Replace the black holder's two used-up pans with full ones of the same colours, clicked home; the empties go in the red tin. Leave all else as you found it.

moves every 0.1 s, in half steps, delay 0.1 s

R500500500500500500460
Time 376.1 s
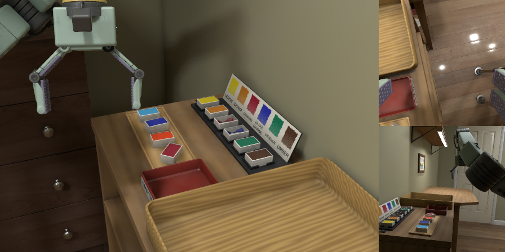C532 R463586389503592461401497485120e416573478

R504500506502496501460
R512502513502490501460
R525502526506478502500
R536504541509466503500
R547506553512458502460
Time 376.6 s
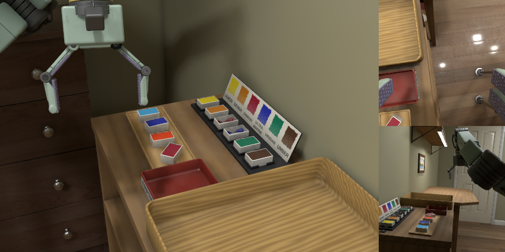C532 R467586394507593465405496470112e413570478

R556508563512452502460
R559512566512448502460
R559514566512446502460
R559518566511446500460e498496499
R557522565510446495461e504506501
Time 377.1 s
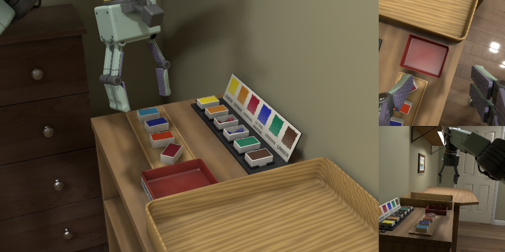C532 R483590412517597481429499429067e408564478

R560528564508446494500
R558530563507446492500e504508501
R559534566505446491500e511522506
R560540564506448489500e507516505
R558544563504448489500
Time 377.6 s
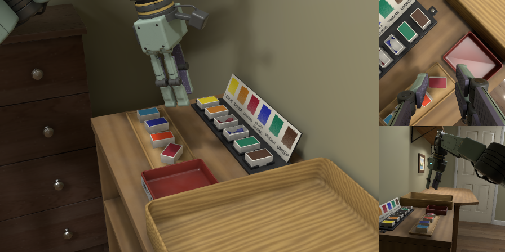C532 R497598428527596497468506406037e409567478

R558546563501448485500
R560552564499448485500
R560558564497446486500
R557556554494450487500
R550552539493458489500
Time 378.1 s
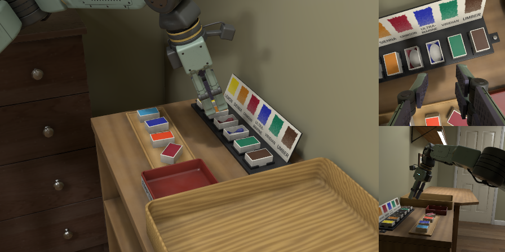C532 R514613447536593513521506402037e412571479

R540544525493466491500
R527532514494478494500
R514516503497490497500
R504506499499496497500
hold
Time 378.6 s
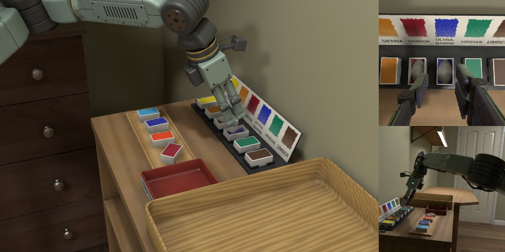C532 R520620450537591516539500408037e415574478

hold
R503500499
R509510499
R516522502
R520532503500502500500
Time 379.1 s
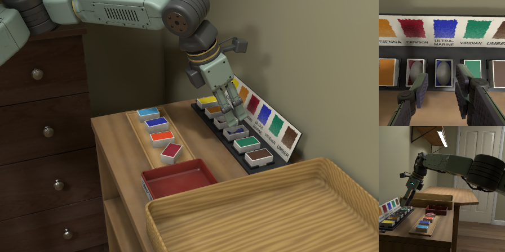C532 R522622451538591516539500408037e416575478

R518536502
R509532499
R503528499
R500514500
R500506500
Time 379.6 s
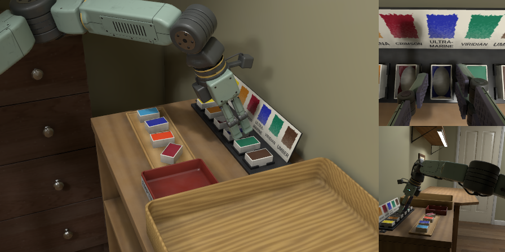C532 R524629451538591515538500407037e418579478

hold
R500500500500500500478
R500500500
hold
hold
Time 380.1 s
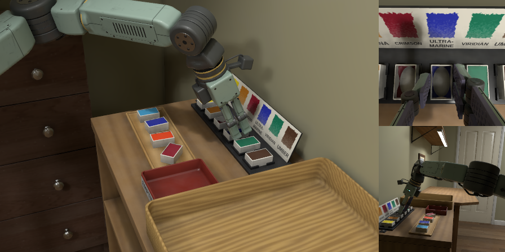C532 R524630451538591516538500407030e418579478

hold
hold
hold
hold
hold
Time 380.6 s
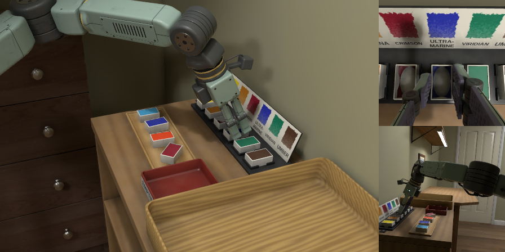C532 R524630451538591516538500407029e418579478

hold
R500490500
R500478500
R500464500
R499462497
R492458487
R481454470
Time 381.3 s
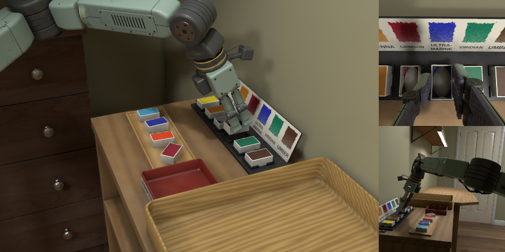C532 R524623450538591515538500407029e418575477

R467468444
R456492422
R449502412
R447502411e512506496
R449502412e523522495
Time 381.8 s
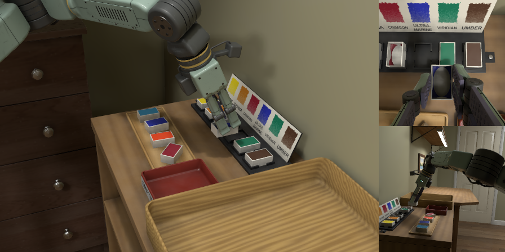C532 R513617432538591516538500407029e418570476

R451504412e522510491
R453504417
R460506428
R473516452
R488522479
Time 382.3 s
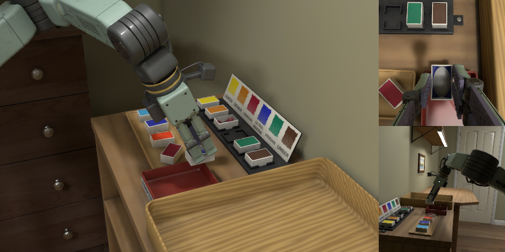C532 R502618411538591516538500407029e423570472

R496516492
hold
hold
hold
R502512501
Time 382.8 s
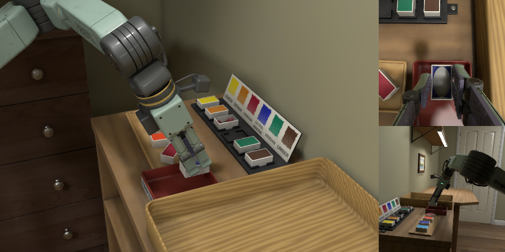C532 R501621409538591515538500407029e423571472

R502522501
R501532498
R501534498
R500530500
R500524500
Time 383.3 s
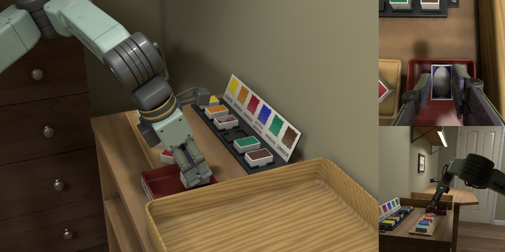C532 R501629409538591516538500407029e425574473

R500514500500498500500
R500506500500498500510
R500500500500500500509
hold
hold
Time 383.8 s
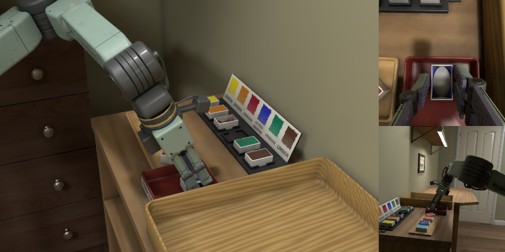C532 R501631409538591516538500408038e425574473

hold
hold
R500488500
R499474502
R497452508
R494440517
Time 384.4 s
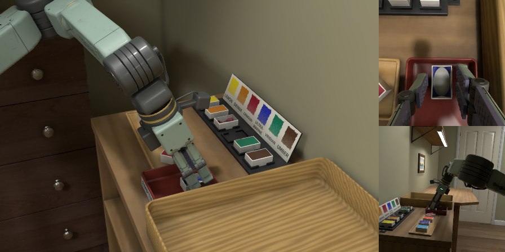C532 R501627409538591516538500408038e424572473

R479458546
R469480574500498500500
R463498591
R462504593500498500500
R461508592
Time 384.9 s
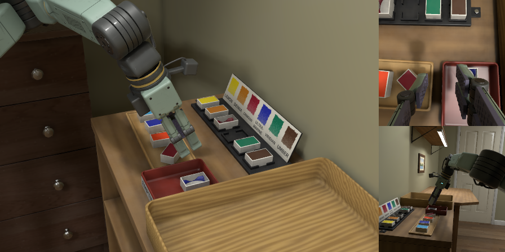C532 R494619426538591516539500408038e406573482

R463508591500496500500e419530535
R463508591e422532529
R464506589501498503500
R463506585501498503500
R467506575
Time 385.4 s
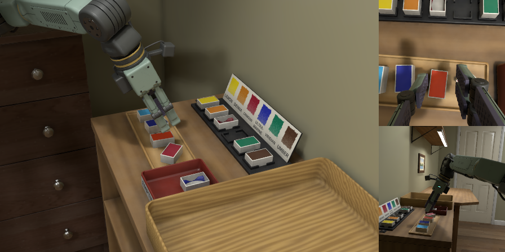C532 R484621448537591516541500409038e388579488

R476504555500498500500
R486502533
R495502515
hold
hold
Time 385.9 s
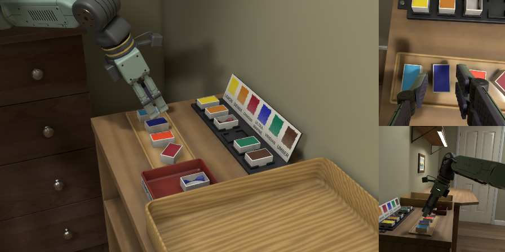C532 R479622460537591517542499409038e377583490

hold
R504510501
R506522502
R506530502
R504530501
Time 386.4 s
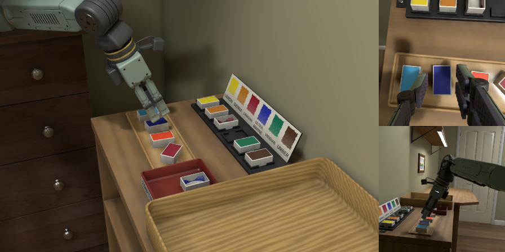C532 R480626461537591517542500409038e377585490

R503528499
R501524498
R500514500500498500500
R499506502
hold
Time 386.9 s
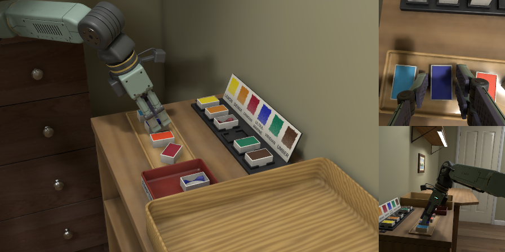C532 R480631461537591517543500410038e377587491

hold
R500500500500500500477
hold
hold
hold
hold
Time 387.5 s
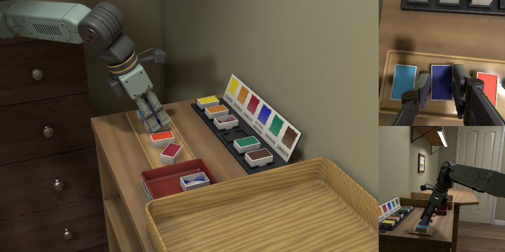C532 R480631461537591517543500410030e377587491

hold
hold
hold
hold
hold
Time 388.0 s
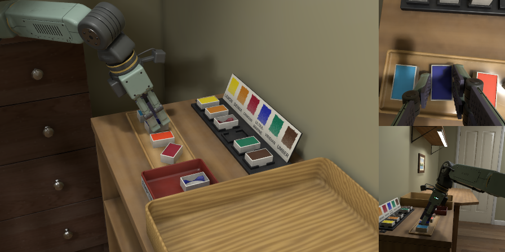C532 R480631461537591517543500410029e377587491

R500486500
R503468499
R517450495500502500500
R536444489
R566464483500502500500
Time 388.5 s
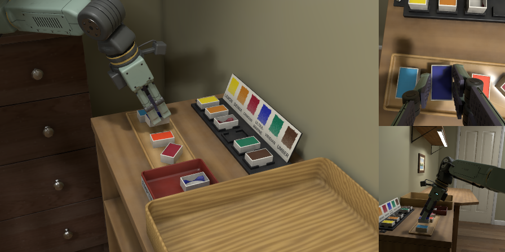C532 R482623460537591517542500409029e382582490

R593488478
R606502477500504500500
R607502475501504498500
R604502476501504496500
R602504477501504498500
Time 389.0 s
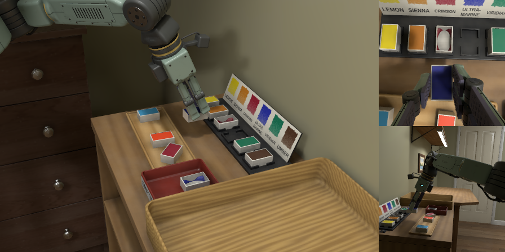C532 R508620455537592516540500408029e408579483

R583512481501504498500
R563520484
R534528493
R513530498
R500520500
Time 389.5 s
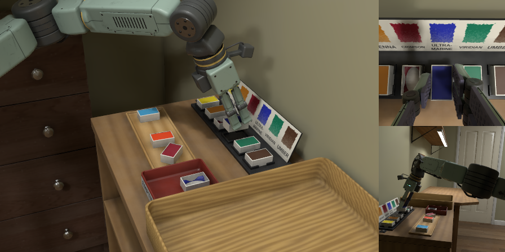C532 R524625451537591515538500407029e420582478

R498508499
hold
hold
hold
R500502500
R500506500
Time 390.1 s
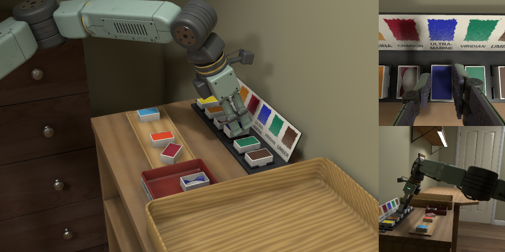C532 R524627451538591515538500407029e419582479

R500510500
R499510502
R499512502
R500512500
R500512500
